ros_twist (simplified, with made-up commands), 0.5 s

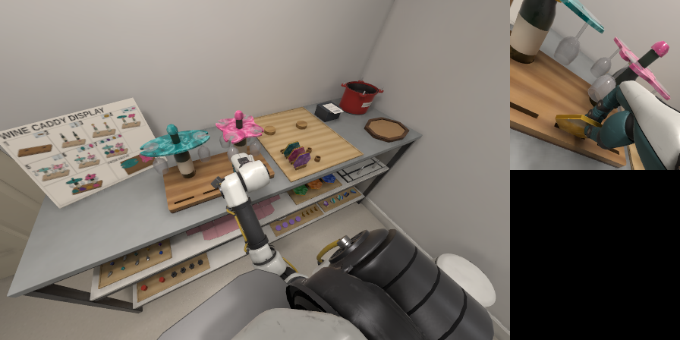R 483 -266 106, 27 -11 -96, 92 -26 29, 3, tips 15 36 125, 24 53 126, 6 55 125, -10 43 56, -22 41 51. Base. Head -35 45. Camera 82 -49 622, 54 -40 -74, -57 -82 3

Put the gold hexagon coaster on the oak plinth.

twist: {linear: {x: 0.026, y: -0.006, z: -0.007}, angular: {x: 0.07, y: 0.24, z: -0.01}}
gripper: {position: 0.000}
thumb: {thumb_x: 0.000, thumb_y: 0.000, thumb_z: 0.000}
index: {index_x: 0.000, index_y: 0.000, index_z: 0.000}
middle: {middle_x: 0.000, middle_y: 0.000, middle_z: 0.000}
ring: {ring_x: 0.000, ring_y: 0.000, ring_z: 0.000}
little: {little_x: 0.000, little_y: 0.000, little_z: 0.000}
cmd_vel: {linear: {x: 0.000, y: 0.000}, angular: {z: 0.000}}
head: {pan: 0.00, tilt: 0.00}
